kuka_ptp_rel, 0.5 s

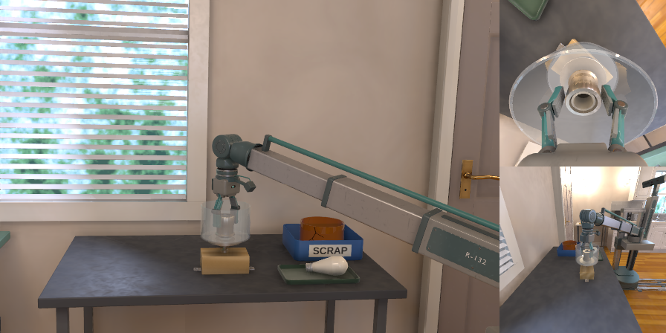R joints 44 104 236 237 0 -104 3, 700 -633 149, 0 0 -100, 73 68 0, 63. Torso joints 447. Base. Camera 873 1011 561, -14 -98 -15, -99 14 3

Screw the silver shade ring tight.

PTP_REL {A1 -0.01, A2 -0.02, A3 0.5, A4 0.5, A5 -0.02, A6 -0.23, A7 -64.11}
